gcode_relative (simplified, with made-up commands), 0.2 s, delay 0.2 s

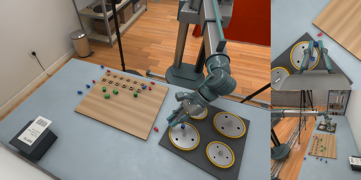R 1039 68 78, 43 -50 -76, -76 -65 0, 14. Base. Camera 1369 97 633, -58 -32 -75, -41 91 -7

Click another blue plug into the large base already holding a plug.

G91 G1 X8.2 Y9.2 Z-8.9 A-2.8 B-3.1 C2.3 S0.3
